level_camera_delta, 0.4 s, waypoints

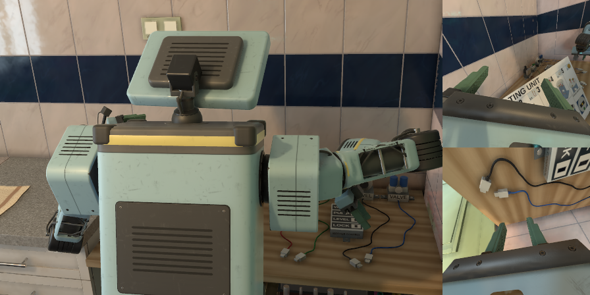R 379 835 1356, 57 81 -15, 25 -1 97, 42. L -276 609 1614, 91 7 41, 35 40 -85, 110. Base. Camera 956, -2 39 92, 100 6 0

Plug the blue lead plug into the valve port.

R504505500515550502500 L500500500 B500500500
